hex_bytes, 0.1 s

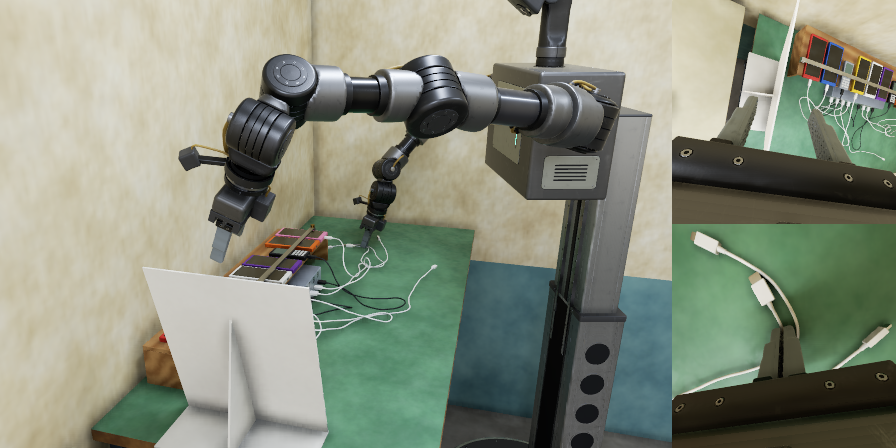R 99 718 1854, -28 95 13, 41 0 91, 2. L -169 309 814, -34 87 36, 27 -28 92, 60. Base. Camera 732, 0 33 94, 100 0 0

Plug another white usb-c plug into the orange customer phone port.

800800800800800800FFF80080080080080080074A800800800
